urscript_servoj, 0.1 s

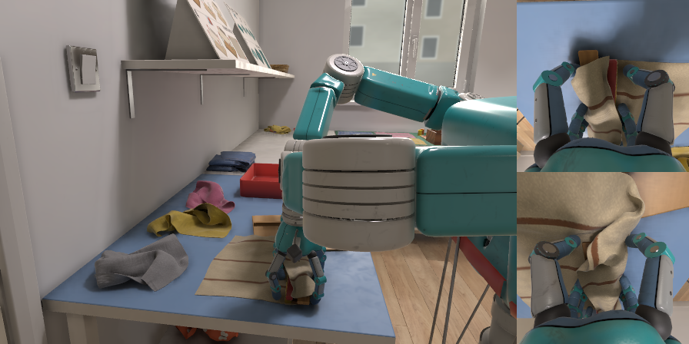R joints 113 28 -109 95 110 -56 -55, 433 -29 15, 0 1 -100, -71 71 0, 83, tips 0 -48 123, 48 0 123, 0 48 123, -48 0 123. L joints 90 38 -83 102 -91 79 128, 432 77 12, 0 0 -100, 71 70 0, 76, tips 0 45 123, 45 0 123, 0 -44 123, -44 0 123. Torso joints 298. Base. Camera 398 663 371, 17 -95 -24, -98 -18 0
servoj([1.9798, 0.4834, -1.8988, 1.6659, 1.9137, -0.9835, -0.9591]) # right
rq_move(87) # right
set_thumb([0.000, -0.048, 0.123]) # right
set_index([0.048, 0.000, 0.123]) # right
set_middle([0.000, 0.048, 0.123]) # right
set_ring([-0.048, 0.000, 0.123]) # right
servoj([1.5793, 0.6588, -1.4467, 1.7838, -1.5965, 1.3830, 2.2270]) # left
rq_move(102) # left
set_thumb([0.000, 0.045, 0.123]) # left
set_index([0.045, 0.000, 0.123]) # left
set_middle([0.000, -0.044, 0.123]) # left
set_ring([-0.044, 0.000, 0.123]) # left
set_torso([0.298])
set_base([0.000, 0.000, 0.0000])

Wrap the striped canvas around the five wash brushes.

servoj([1.9781, 0.4815, -1.8989, 1.6623, 1.9146, -0.9848, -0.9612]) # right
rq_move(85) # right
set_thumb([0.000, -0.049, 0.123]) # right
set_middle([0.000, 0.049, 0.123]) # right
set_ring([-0.049, 0.000, 0.123]) # right
servoj([1.5738, 0.6544, -1.4503, 1.7792, -1.5979, 1.3781, 2.2247]) # left
rq_move(101) # left
set_middle([0.000, -0.045, 0.123]) # left
set_ring([-0.045, 0.000, 0.123]) # left
set_base([0.000, 0.000, 0.0002])
